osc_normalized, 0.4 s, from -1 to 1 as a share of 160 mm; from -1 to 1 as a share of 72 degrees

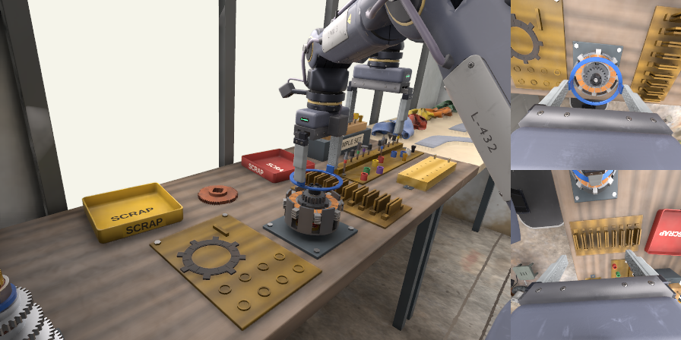R 507 -213 215, 0 0 -100, 100 0 0, 110. L 516 -28 144, 0 0 -100, 1 -100 0, 100. Base. Camera 167 490 377, 66 -65 -37, -69 -72 4

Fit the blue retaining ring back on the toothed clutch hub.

[0.002, 0.000, -0.001, 0.000, 0.000, 0.000, -1.00, 0.000, -0.002, -0.139, -0.002, 0.071, 0.000, -0.53, 0.000, 0.000, 0.000]
